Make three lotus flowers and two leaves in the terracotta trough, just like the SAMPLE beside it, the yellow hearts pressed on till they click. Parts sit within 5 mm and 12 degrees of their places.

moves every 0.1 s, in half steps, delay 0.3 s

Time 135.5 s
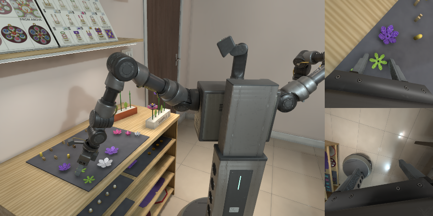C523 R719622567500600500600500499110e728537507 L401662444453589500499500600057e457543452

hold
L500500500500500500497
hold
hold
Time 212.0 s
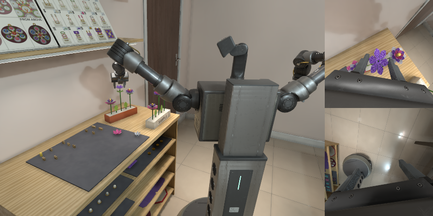C523 R719622567500600500600500499110e728537507 L425608598483581556596500528054e448536499

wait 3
L500496500
L499492498
L501488496
L503490489
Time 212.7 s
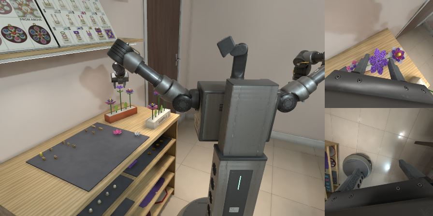C523 R719622567500600500600500499110e728537507 L425608598483581556596500528053e448536499

L510492470
L516496449
L518498442
L514500450
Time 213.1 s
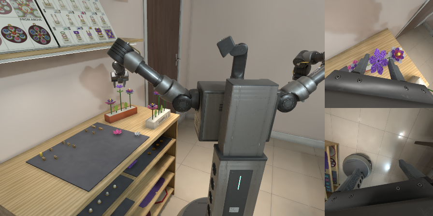C523 R719622567500600500600500499110e728537507 L425607597483581556596500528053e449535497

L510502470
hold
hold
hold
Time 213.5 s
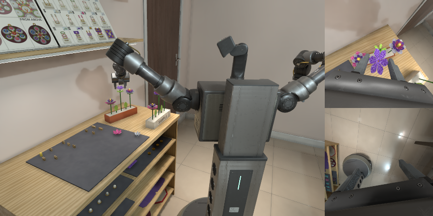C523 R719622567500600500600500499110e728537507 L428606587483581557596500528053e449535487

hold
L495498516
L490500535
L486502550
